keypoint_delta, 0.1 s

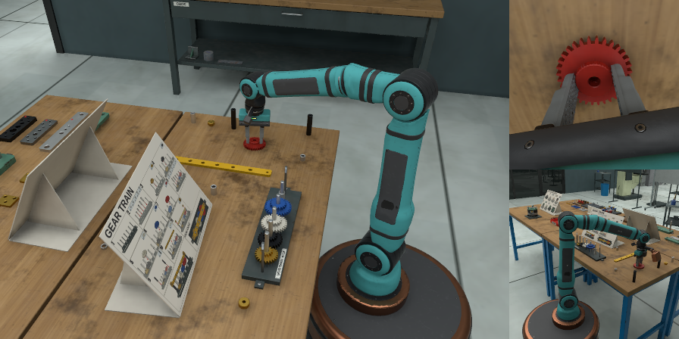R 1 943 1444, 0 100 0, -100 0 6, 39. Base. Camera 1818, 0 60 80, 100 0 0

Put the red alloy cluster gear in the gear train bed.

R504459468492500502509501497 B500500500
